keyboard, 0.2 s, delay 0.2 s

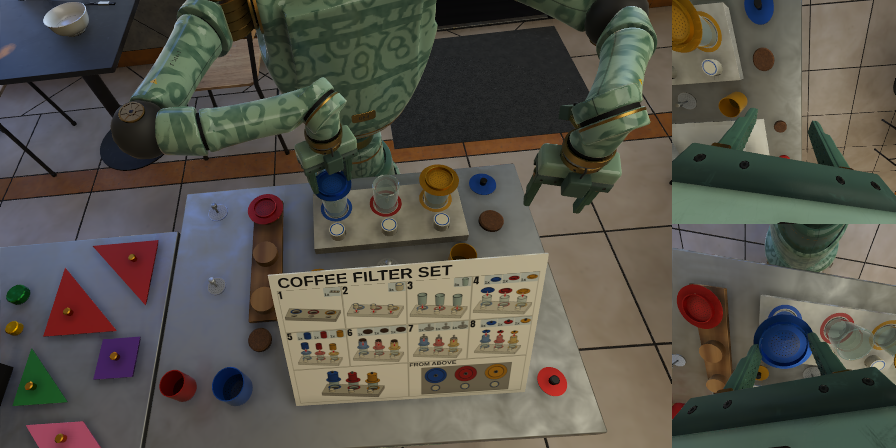R -74 701 533, 0 100 0, 91 0 41, 65. L 328 641 414, 0 100 1, 97 1 -24, 72. Base. Camera 838, -8 85 52, 100 9 0

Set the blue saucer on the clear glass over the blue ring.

R> a1 f5 x8
